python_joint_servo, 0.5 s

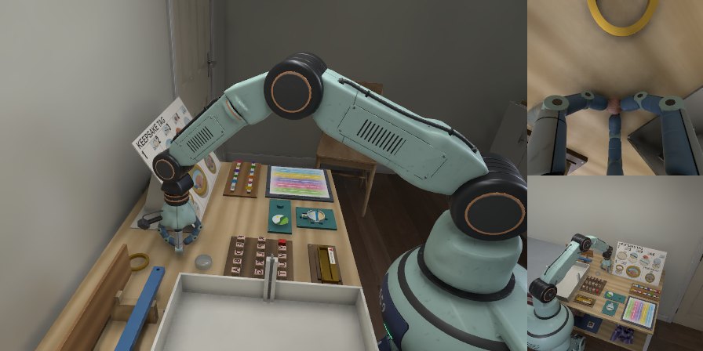R joints 16 56 73 3 45 58, 577 -176 -9, 1 0 -100, 23 -97 0, 21, tips 0 -20 132, 15 9 132, -16 9 132. Torso joints 296. Base. Camera 359 504 601, 1 -88 -48, -100 -4 6
arm.servo_j([0.286, 0.972, 1.275, 0.049, 0.782, 1.020])
arm.gripper.move(0.021)
arm.move_thumb(0.000, -0.020, 0.132)
arm.move_index(0.015, 0.009, 0.132)
arm.move_middle(-0.016, 0.009, 0.132)
torso.move(0.296)
base.move(0.000, 0.000, 0.000)

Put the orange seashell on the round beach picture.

arm.servo_j([0.276, 0.967, 1.279, 0.047, 0.784, 1.119])
arm.gripper.move(0.006)
arm.move_thumb(0.000, -0.018, 0.132)
arm.move_index(0.012, 0.007, 0.130)
arm.move_middle(-0.013, 0.008, 0.130)
